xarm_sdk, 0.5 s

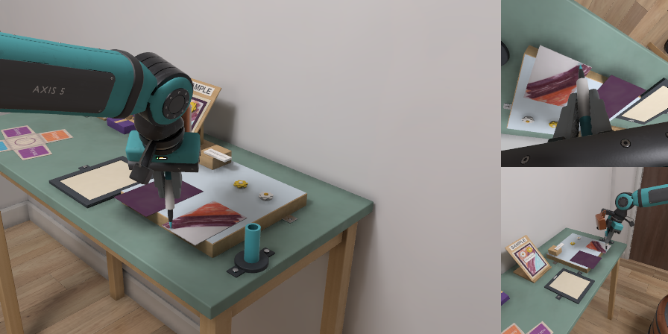R 632 187 79, 25 29 -92, -75 66 0, 15. Camera 200 -511 514, 60 68 -43, 76 -65 4
arm.set_servo_cartesian([631.9, 187.1, 79.3, -179.8, 22.5, -131.2])
arm.set_gripper_position(113)

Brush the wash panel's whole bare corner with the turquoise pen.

arm.set_servo_cartesian([637.4, 143.7, 77.1, -180.1, 22.1, -131.3])
arm.set_gripper_position(2)
